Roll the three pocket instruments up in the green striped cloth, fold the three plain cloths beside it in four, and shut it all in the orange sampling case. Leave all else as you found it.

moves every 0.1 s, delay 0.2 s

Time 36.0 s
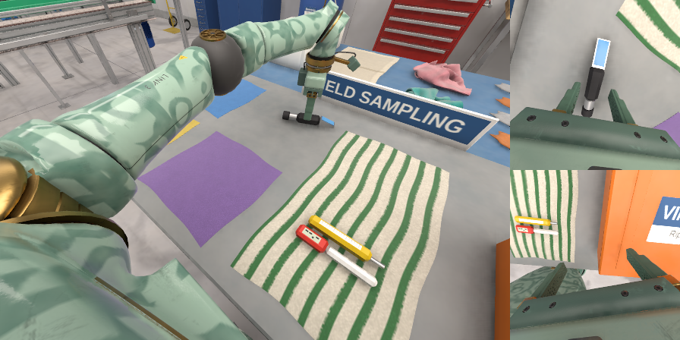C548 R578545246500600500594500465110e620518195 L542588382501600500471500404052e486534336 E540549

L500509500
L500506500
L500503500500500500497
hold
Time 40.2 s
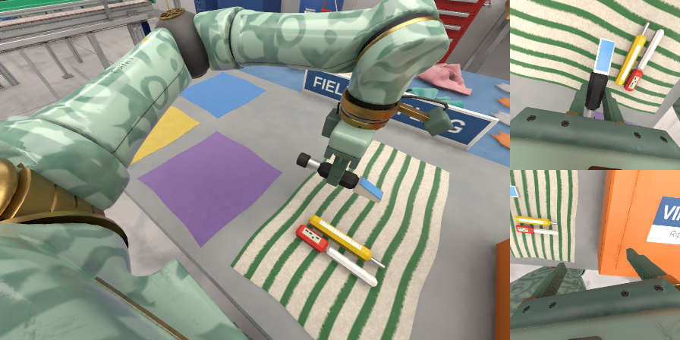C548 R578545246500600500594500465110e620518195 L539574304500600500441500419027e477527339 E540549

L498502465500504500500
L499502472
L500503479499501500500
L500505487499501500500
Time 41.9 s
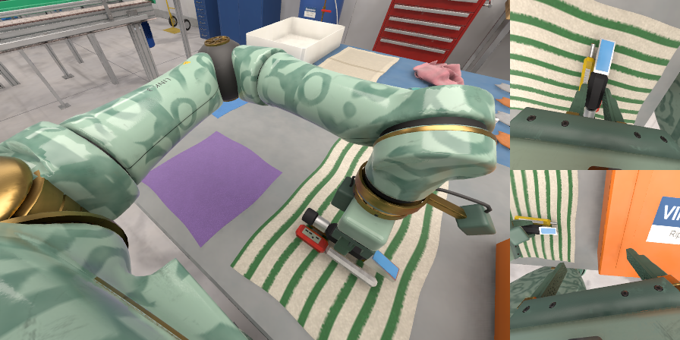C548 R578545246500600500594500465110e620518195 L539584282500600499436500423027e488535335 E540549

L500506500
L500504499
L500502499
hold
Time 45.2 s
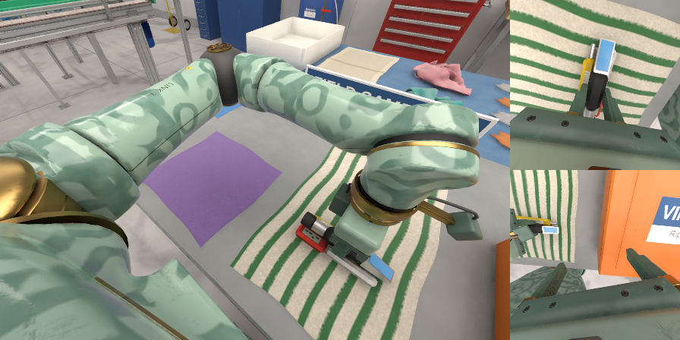C548 R578545246500600500594500465110e620518195 L539587282500600499436500423027e488537335 E540549

hold
L500499499500500500504
hold
hold
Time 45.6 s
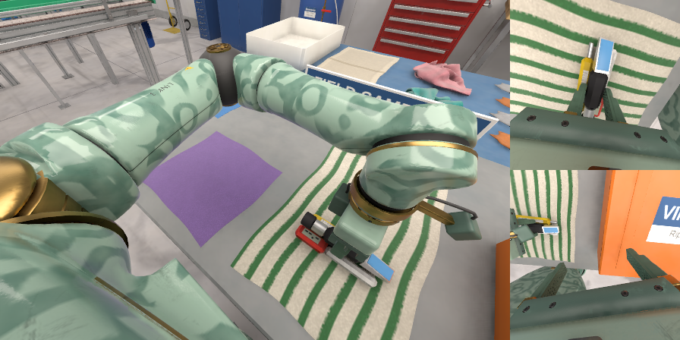C548 R578545246500600500594500465110e620518195 L539587282500600499436500423031e488537335 E540549

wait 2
L499495500
L499489500501500500503
L499485500
L499483500
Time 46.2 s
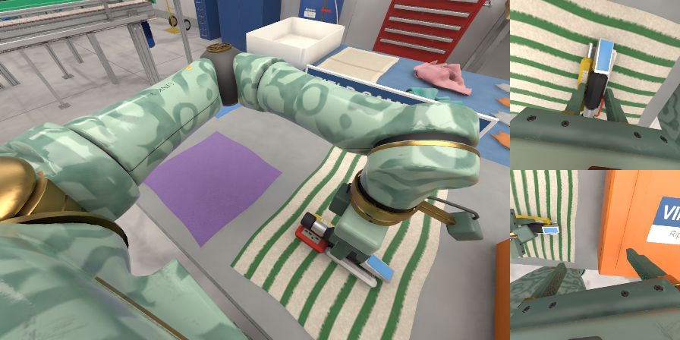C548 R578545246500600500594500465110e620518195 L539586282500600499436500423035e488536334 E540549

L495483502
L490483505
L483482510
L478482513
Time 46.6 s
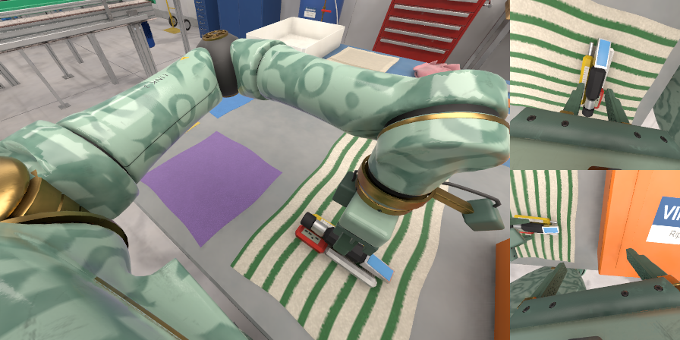C548 R578545246500600500594500465110e620518195 L538580283500600500436500423038e488532335 E540549

L478484513
L481487511
L489492506
L495497502
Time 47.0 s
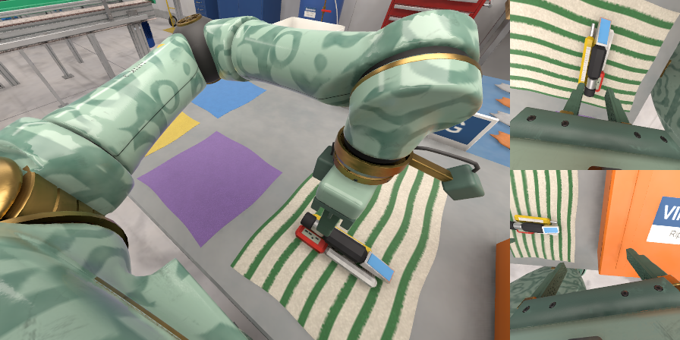C548 R578545246500600500594500465110e620518195 L529572288501600500436500423038e477527339 E540549

hold
hold
B499500500
B491502500
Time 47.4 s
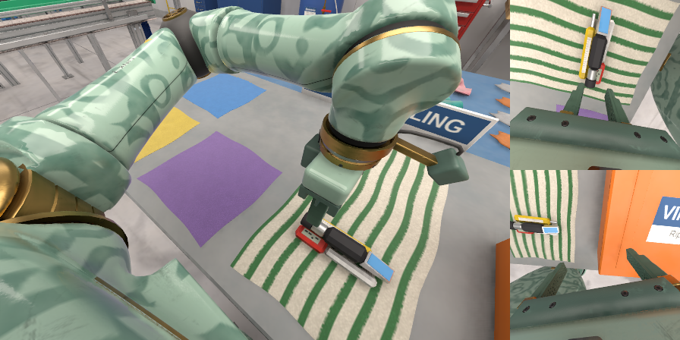C548 R578545246500600500594500465110e620518195 L527571289500600500436500423038e476527339 E540549

B476505500
B461509499
B453511498
B453511498
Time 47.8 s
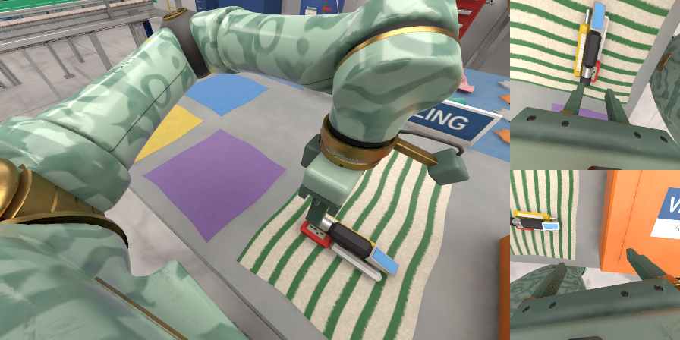C548 R578545246499600499594500465110e621518195 L527571289500600500436500423038e476527340 E540549

B462508500
B476505500
hold
hold
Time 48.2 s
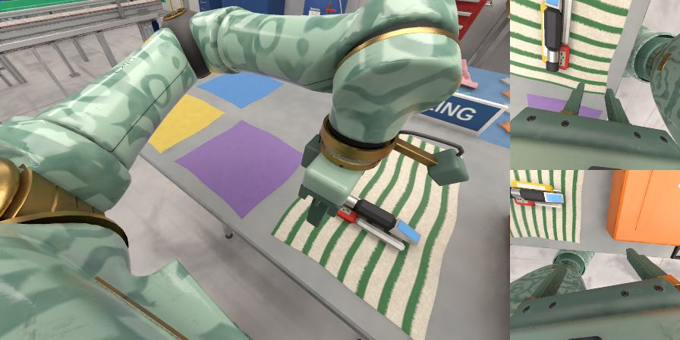C548 R578544246500600500594500465110e621518195 L527571289500600500436501423038e476527340 E540549

hold
hold
hold
hold
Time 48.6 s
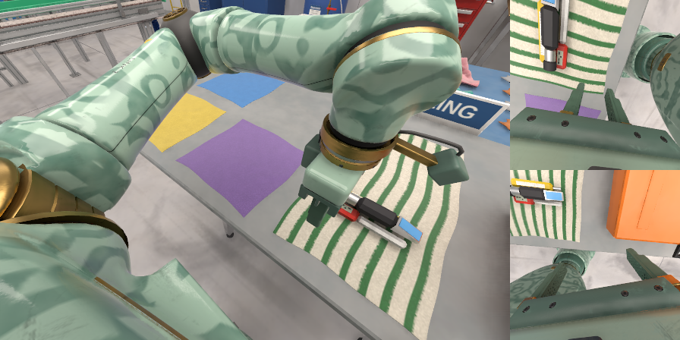C548 R578545246500600500594500465110e620518195 L527571289500600500436500423038e476527339 E540549

hold
hold
hold
E493501
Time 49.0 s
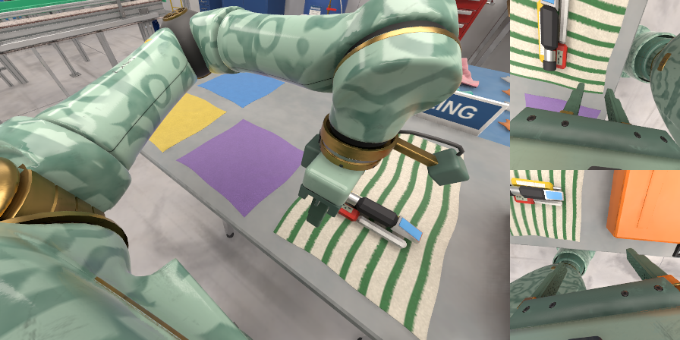C548 R578545246500600500594500465110e620518195 L527571289500600500436500423038e476527339 E540549

E471502
E439505
E407507
E386508
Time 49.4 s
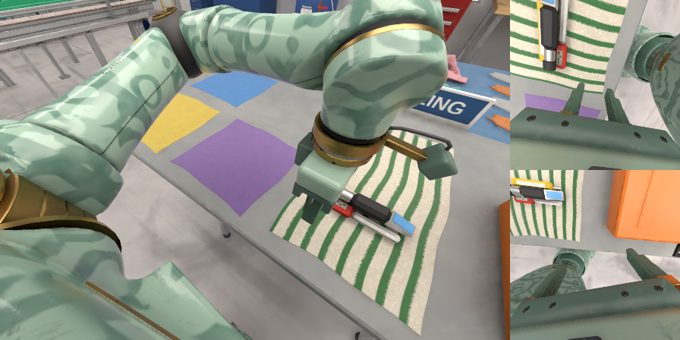C549 R576544254500600500597500475110e623518207 L521571292500600500444500417038e465527336 E535549

E383508
E399507
E430505
hold
